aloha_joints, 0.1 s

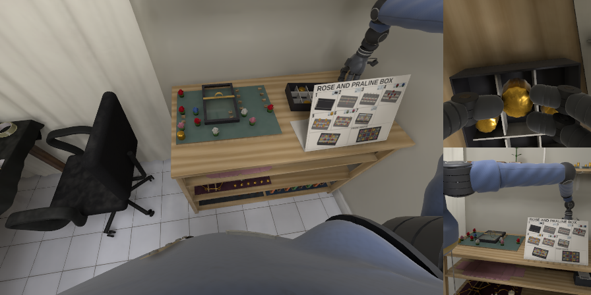R joints 102 52 -127 58 -70 20 -67, 849 -733 94, -1 0 -100, -96 28 0, 24, tips 0 -25 159, 15 21 160, -15 21 160. Torso joints 705. Base. Head -6 57. Camera 127 -16 718, 54 -5 -84, -10 -99 -1
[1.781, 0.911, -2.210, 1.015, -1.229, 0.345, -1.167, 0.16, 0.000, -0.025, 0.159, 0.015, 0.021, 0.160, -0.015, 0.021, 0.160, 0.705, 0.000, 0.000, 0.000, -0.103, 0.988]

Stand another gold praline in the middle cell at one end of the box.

[1.776, 0.910, -2.209, 1.014, -1.225, 0.345, -1.166, 0.06, 0.000, -0.021, 0.157, 0.015, 0.018, 0.159, -0.015, 0.019, 0.159, 0.705, 0.000, 0.000, 0.000, -0.101, 0.988]
